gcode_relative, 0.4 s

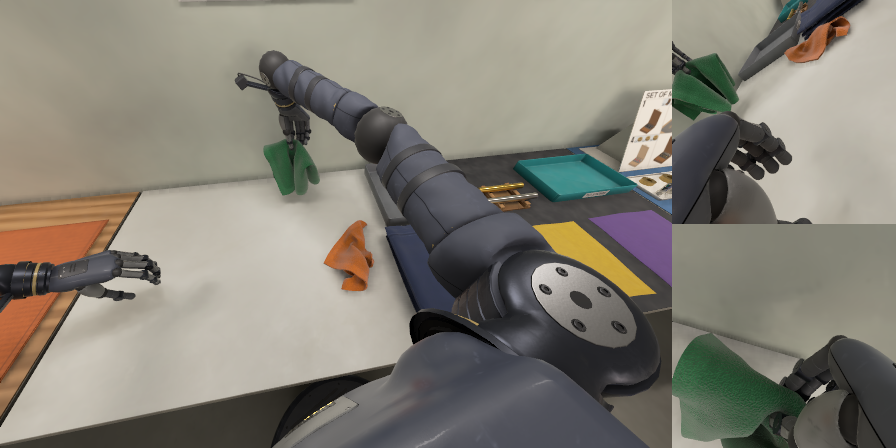R 731 -297 203, -19 17 -97, 68 -69 -26, 4, tips 14 42 122, 19 61 126, 3 60 125, -13 55 122, -27 56 109. L 558 196 87, -2 -31 -95, 7 95 -31, 50, tips 15 -14 125, 21 -79 126, 4 -80 126, -12 -80 122, -28 -82 110. Base. Head -34 49. Camera 115 -44 572, 54 -37 -75, -56 -83 0

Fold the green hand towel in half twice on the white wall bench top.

T1 G91 G1 X-0.7 Y1.2 Z-5.3 A-0.3 B-0.4 C-0.2 S0.0
T2 G91 G1 X0.0 Y0.0 Z0.0 A0.0 B0.0 C0.0 S49.7
